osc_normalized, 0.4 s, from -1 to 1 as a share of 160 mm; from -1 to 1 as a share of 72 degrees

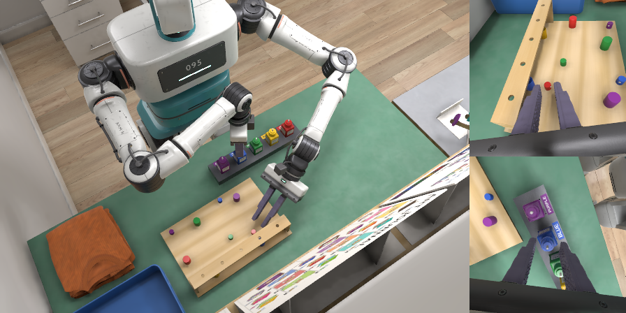R 306 45 109, 0 0 -100, -86 51 0, 42. L 529 -17 56, 23 -71 -67, -95 -31 0, 23. Base. Camera 836 -251 1178, -42 22 -88, 51 86 -3

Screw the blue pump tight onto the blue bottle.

[0.000, 0.000, 0.000, 0.000, 0.000, 0.000, 0.34, 0.001, -0.012, -0.007, -0.005, 0.008, -0.002, 0.64, 0.000, 0.000, 0.000]
